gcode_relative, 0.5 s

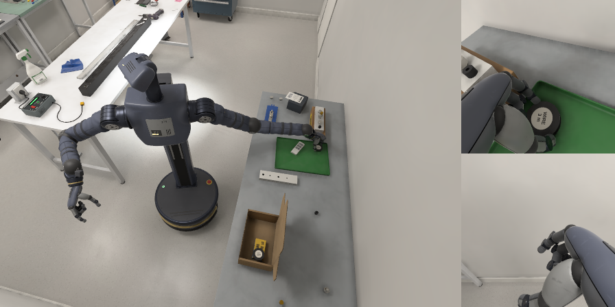R 469 -331 1052, 37 53 -77, 82 -57 0, 47, tips 15 4 124, 15 89 126, 6 43 75, -10 40 66, -21 39 60. L 84 927 872, 24 19 -95, 60 -80 0, 33, tips 15 -13 125, 15 -78 125, 6 -44 64, -10 -41 57, -21 -40 52. Base. Camera 986 249 2126, -59 7 -81, 11 99 1

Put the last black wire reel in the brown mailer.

T2 G91 G1 X18.6 Y-22.2 Z61.4 A-0.3 B-0.2 C-0.5 S17.7
T2 M100 (middle) 0.0 -1.0 -1.4
T2 M100 (ring) -0.9 -1.4 -0.9
T2 M100 (little) -0.7 -1.6 -1.5
